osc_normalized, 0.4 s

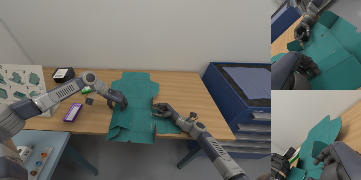R 491 -108 51, 4 100 -9, 100 -3 4, 17, tips 15 24 124, 15 69 125, 7 43 74, -10 40 66, -21 39 60. L 497 99 62, 1 -1 -100, 4 100 -1, 36, tips 15 -20 124, 22 -67 124, 4 -74 125, -12 -74 122, -27 -77 109. Base. Camera 113 0 587, 71 0 -70, -1 -100 0

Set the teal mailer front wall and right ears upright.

[0.000, 0.000, 0.000, 0.000, 0.000, 0.000, 0.63, 0.000, 0.000, 0.000, 0.000, 0.000, 0.000, 0.000, 0.000, 0.000, 0.000, 0.000, 0.000, 0.000, 0.000, 0.000, 0.008, 0.006, 0.032, -0.010, -0.003, 0.002, 0.03, 0.000, 0.000, 0.000, -0.009, -0.043, -0.004, 0.000, 0.007, -0.007, 0.000, 0.000, 0.000, 0.000, 0.000, 0.000, 0.000, -0.001, -0.001]
